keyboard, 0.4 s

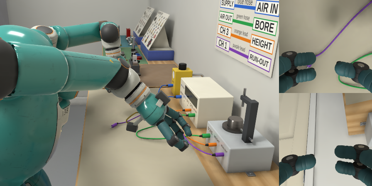R 118 337 601, 73 67 -12, 14 3 99, 23, tips 0 -21 130, 12 19 130, -12 20 131. L -71 389 1094, 17 99 -2, 99 -17 -3, 23, tips 0 20 129, 12 -20 131, -12 -19 130. Base. Camera 512, 1 34 94, 100 -2 0

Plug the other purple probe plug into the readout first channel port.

L> a17 f28 s50 i4 e24 j7
